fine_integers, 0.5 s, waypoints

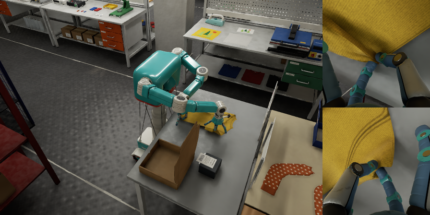R 588 -162 858, -1 -1 -100, 1 -100 1, 0, tips 0 -5 124, 75 0 122, 0 8 124, -85 0 117. L 300 -136 813, 0 -1 -100, 100 -5 0, 1, tips 0 8 122, 92 0 112, 0 -7 122, -93 0 111. Base. Camera 843 -1386 2131, -38 65 -66, 87 49 -3
58785,-16239,85836,31363,131,-172,0,0,-531,12387,7529,0,12157,0,775,12409,-8539,0,11727,29980,-13628,81314,22661,21659,-176,90,0,754,12236,9152,0,11222,0,-676,12226,-9288,0,11111,0,0,0

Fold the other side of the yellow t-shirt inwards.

58798,-16243,85841,31363,129,-171,0,0,2826,9308,7566,0,12147,0,-3605,7525,-8521,0,11771,29720,-12902,83055,21784,21911,-865,0,0,-2212,9595,8120,0,11974,0,3197,7962,-8274,0,11851,-3,0,-5
